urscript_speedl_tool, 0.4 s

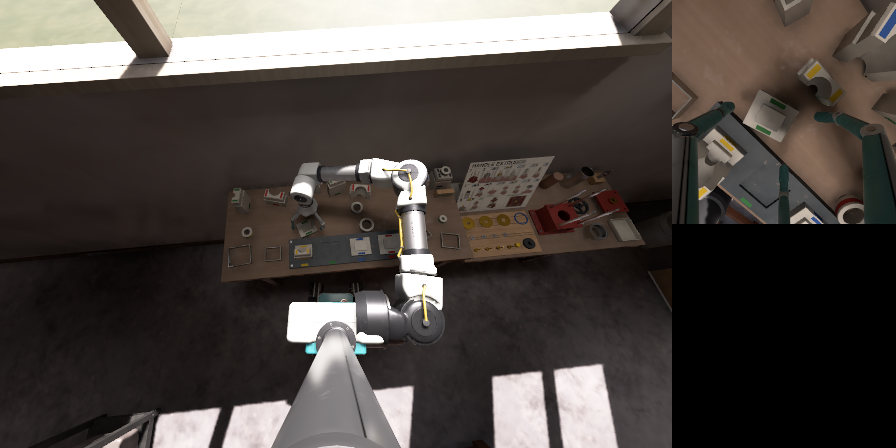R -119 986 395, 0 100 0, 92 1 40, 124, tips 0 -89 199, 51 29 200, -50 29 200. Base. Camera 1060, 0 93 36, 100 0 0

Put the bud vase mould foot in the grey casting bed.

speedl(in_tool([0.000, -0.001, 0.044, 0.00, 0.00, 0.00]), a=5)
rq_move(74)
set_thumb([0.000, 0.000, 0.000])
set_index([0.000, 0.000, 0.000])
set_middle([0.000, 0.000, 0.000])
set_base([0.000, 0.000, 0.000])
